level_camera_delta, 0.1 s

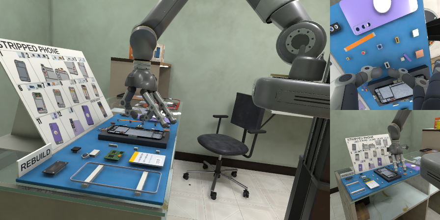R -77 195 723, 1 100 -1, 87 -1 -50, 11, tips 0 -18 158, 30 125 157, 0 16 160, -30 125 157. Base. Camera 240, 2 21 98, 100 -10 0

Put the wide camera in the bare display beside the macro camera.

R509501537501509501501i500500500m500500500r500500500 B500500500
